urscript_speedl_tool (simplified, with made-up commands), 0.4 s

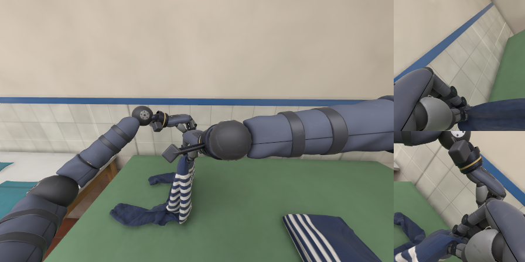R -26 253 356, -16 93 34, -39 -37 84, 0, tips 17 40 125, 23 56 127, 3 53 125, -12 47 122, -27 49 109. L -17 255 527, 47 85 23, -76 52 -39, 0, tips 15 -45 125, 22 -52 126, 4 -53 127, -12 -47 122, -27 -49 109. Head 7 24. Camera 554, 0 41 91, 100 0 0

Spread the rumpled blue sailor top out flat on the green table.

right: speedl(in_tool([-0.092, -0.097, 0.089, 0.16, -0.04, 0.17]), a=5)
right: rq_move(255)
right: set_thumb([0.000, 0.000, 0.000])
right: set_index([0.000, 0.000, 0.000])
right: set_middle([0.000, 0.000, 0.000])
right: set_ring([0.000, 0.000, 0.000])
right: set_little([0.000, 0.000, 0.000])
left: speedl(in_tool([0.062, -0.013, 0.148, -0.06, 0.02, 0.04]), a=5)
left: rq_move(254)
left: set_thumb([0.000, 0.000, 0.000])
left: set_index([0.000, 0.000, 0.000])
left: set_middle([0.000, 0.000, 0.000])
left: set_ring([0.000, 0.000, 0.000])
left: set_little([0.000, 0.000, 0.000])
set_head([0.00, 0.00])
